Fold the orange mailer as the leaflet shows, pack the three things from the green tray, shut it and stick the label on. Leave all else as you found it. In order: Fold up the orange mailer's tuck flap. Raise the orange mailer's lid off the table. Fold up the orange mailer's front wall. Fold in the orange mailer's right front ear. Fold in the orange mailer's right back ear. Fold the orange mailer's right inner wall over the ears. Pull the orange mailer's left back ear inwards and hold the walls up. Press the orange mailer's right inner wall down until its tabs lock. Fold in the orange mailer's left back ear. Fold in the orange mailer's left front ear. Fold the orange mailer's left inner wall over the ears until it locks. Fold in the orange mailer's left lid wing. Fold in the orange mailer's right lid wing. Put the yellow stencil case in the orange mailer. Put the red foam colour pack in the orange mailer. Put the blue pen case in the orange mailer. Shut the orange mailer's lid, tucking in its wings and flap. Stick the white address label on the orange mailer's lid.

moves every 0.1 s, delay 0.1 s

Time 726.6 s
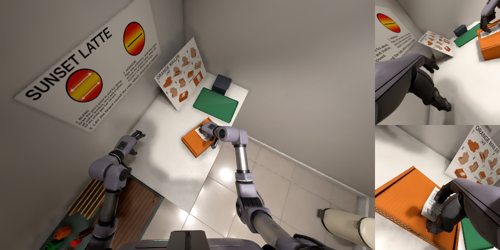C569 R524697310505600494434508575052t515510623i523577625m505577625r489540566l473538559e557654219 L429675290508597525468526409090t515506624i525401625m505401625r489460566l473462560e417646177

R501503499t501524497i499487498m500487497r500500497l500500498
Rt502531493i499483497m500485496
Rt502520495i499492499m500493498r500500497l500500497
Rt500502500i500503501m500503501r500500497
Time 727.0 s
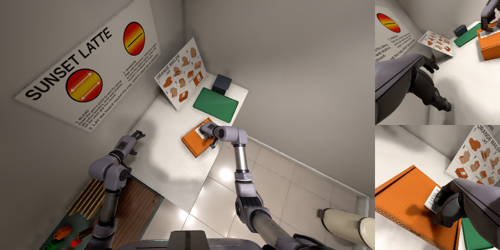C569 R525697309506600494434509575017t516533621i522565623m505565622r489540563l473538557e557654219 L429675290508597525468526409090t515506624i525401625m505401625r489460566l473462560e417647177

Rt498479506i501511503m500511504r500500504l500500503
Rt498476505i501514502m500513503
Ri501515502r500500504
Ri501514501m500506501
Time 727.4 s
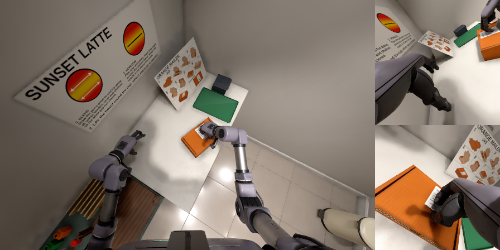C569 R525697309506600494434509575037t515521624i523571625m505574625r489540566l473538559e557654219 L429675290508597525468526409090t515506624i525401625m505401625r489460566l473462560e417646177

R499502500i501512501m500504501
Ri501511501m500503501
hold
R500503500t500499500i501509500m500503500
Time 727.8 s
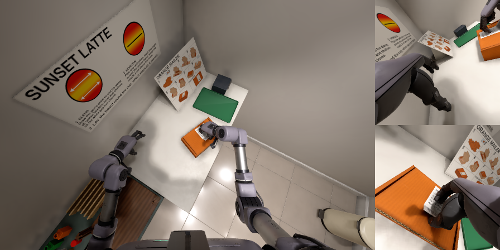C569 R525697310506600494434508575047t515516624i523578625m505578625r489540566l473538560e557654219 L429675290508597525468526409090t515506624i525401625m505401625r489460566l473462560e417647177

R501503499t500496500i501512500m500507500
R501503498t500493500i502516499m500511500
R502503497t500490500i502519498m500514499
R502503497t500489500i502521497m500516499
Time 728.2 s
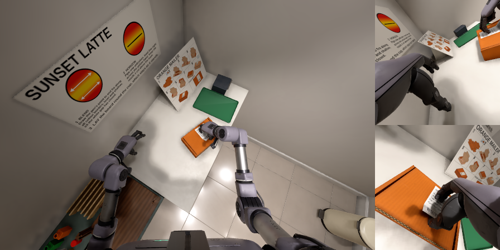C569 R525696309505600494434508575056t515513624i524584625m505583625r489540566l473538560e558654218 L429675290509597525468526409090t515506624i525401625m505401625r489460566l473462560e417646177

R502503497i502516498m500514499
R502503497m500511500
R502502497i499493502
R502502497i499488502m500507501
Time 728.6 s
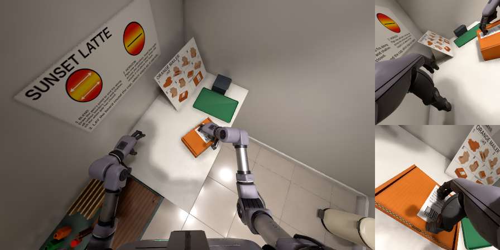C569 R526696308506600494434508575084t514502624i526606623m505595624r489540566l473538560e559654217 L429675290509597525468526409090t515506624i525401625m505401625r489460566l473462560e417646177

R502502497i499489502m500505501
R502502497m500503502
hold
R501502498i500499500m500499501
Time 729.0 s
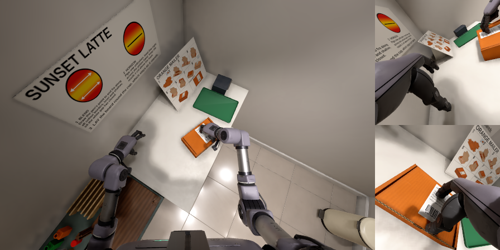C569 R527696307506600495434508575080t514502624i525593625m505599625r489540566l473538560e560654216 L429675290508597525468526409090t515506624i525401625m505401625r489460566l473462560e417646177

R501494498m500498501
R499485500499500500500m500497501
R487488513502500503500m500495500
R476499525506500506500
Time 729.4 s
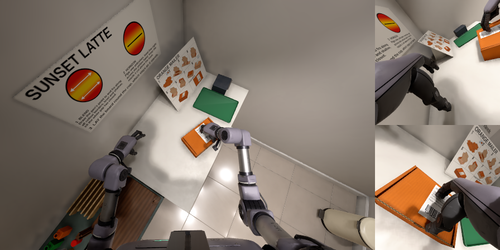C569 R526692308505600495434507575078t514502624i525592625m505596626r489540566l473538560e559654218 L429675290509597525468526409090t515506624i525401625m505401625r489460566l473462560e417646177

R479508520m500497499
R491513508
R499514501501500500500
R500512500
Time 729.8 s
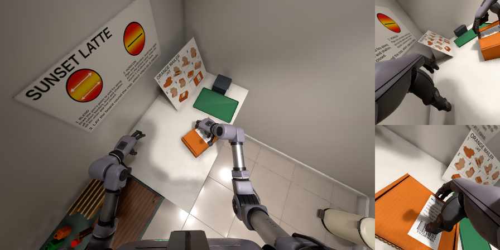C569 R519695314500600499434501575076t514502624i525592625m505593625r489540566l473538560e555654221 L429675290508597525468526409090t515506624i525401625m505401625r489460566l473462560e417647177

R500507500
hold
Rm500502501
R501505498m500503501
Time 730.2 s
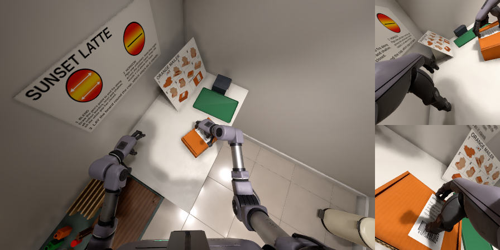C569 R519697315499600501434499575075t514502624i525592625m505591624r489540566l473538560e554654220 L429675290508597525468526409090t515506624i525401625m505401625r489460566l473462560e417647177

hold
Rm500503502
Rm500503502
R502498497499500500500i500501501m500504502
R504480495501500501500
R507463491503500503500i500499500
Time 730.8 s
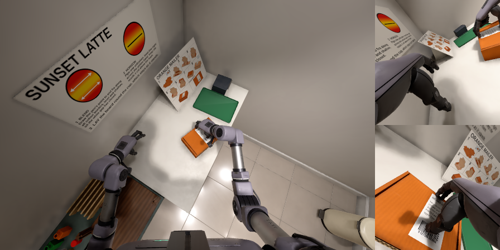C569 R519697314499600501434498575076t514502624i525593625m505593626r489540566l473538560e555654220 L429675290508597525468526409090t515506624i525401625m505401625r489460566l473462560e417647177

R513459485504500504500m500499499
R518461479505500505500m500498499
R519464476506500506500
R517469479505500505500
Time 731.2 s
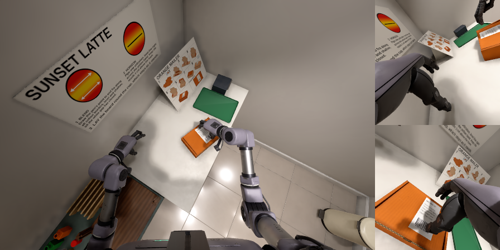C569 R524681309493599508434490574076t514502624i525592625m505593626r489540566l473538560e564653213 L429675290509597525468526409090t515506624i525401625m505401625r489460566l473462560e417646177

R509484488502500503500
R502495497
hold
hold
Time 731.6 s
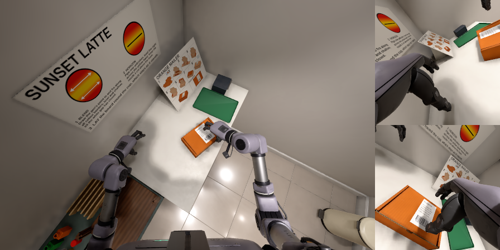C569 R528672303489599513435483574076t514502624i525592625m505593625r489540566l473538560e575651208 L429675290508597525468526409090t515506624i525401625m505401625r489460566l473462560e417646177

hold
hold
R500501500
R501501500
hold
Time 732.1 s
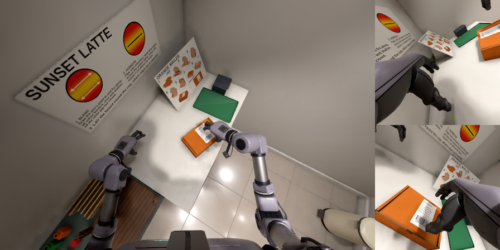C569 R528672303489599513435483574076t514502624i525592625m505593625r489540566l473538560e575651208 L429675290508597525468526409090t515506624i525401625m505401625r489460566l473462560e417646177

hold
hold
R503521503495500495500t501503500i500497500m500497500
R507542506490500491500t501505500i500495500m500495500
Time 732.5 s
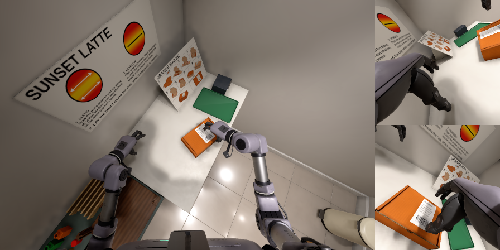C569 R529673303489599512435484574076t514502624i525592625m505593625r489540566l473538560e575651208 L429675290508597525468526409090t515506624i525401625m505401625r489460566l473462560e417646177

R506549507488501490500t500505500m500495500
R504547504489501490500t500504500m500498500
R501535502494500493500t500514500i500493500m500493499r500500498l500500498
R500523500t500503500i500499500m500498500r500499500l500500499
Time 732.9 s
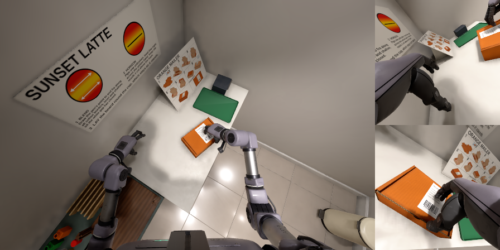C569 R532694305503600495434506575065t515508624i524587625m505588625r489540566l473538560e567653213 L429675290508597525468526409090t515506624i525401625m505401625r489460566l473462560e417647177

R501510500t500497500l500500501
R501502499m500503500r500500501l500500501
R500494500i500504500
R498486503500500500500t500499500i500504500m500503501
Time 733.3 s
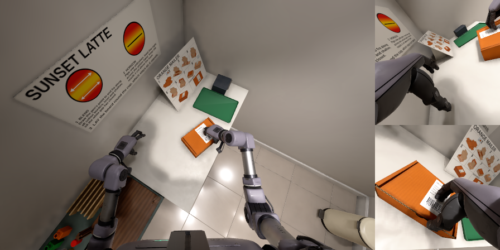C569 R532696305505600495434507575063t515508624i524585625m505586625r489540566l473538560e565653214 L429675290508597525468526409090t515506624i525401625m505401625r489460566l473462560e417647177

R488488514505500504500m500501500
R480498521509500508500i500500501
R484507515507500507500i500499500m500499500
R494511506504501503500
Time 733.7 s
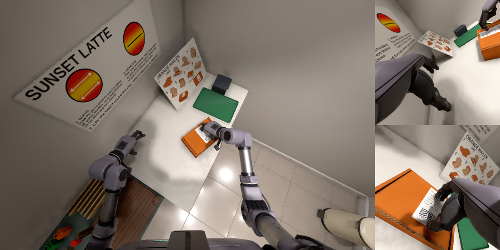C569 R526694311497600503434496575065t515507624i524587626m505587625r489540566l473538560e563654216 L429675290508597525468526409090t515506624i525401625m505401625r489460566l473462560e417647177

R499512502
R500511500501500501500
R500507500
hold
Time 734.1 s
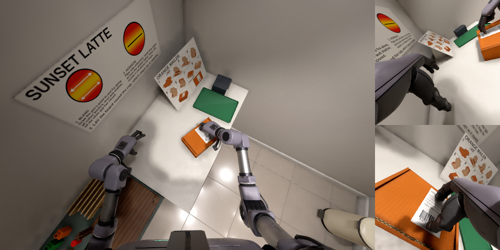C569 R525697313496600505435493575066t516506624i524586625m505586625r489540566l473538560e561654216 L429675291508597525468526409090t515506624i525401625m505401625r489460566l473462560e417646177

R500507497500500500500
Rt499503500
R501506498
R501506498
Rt499503501
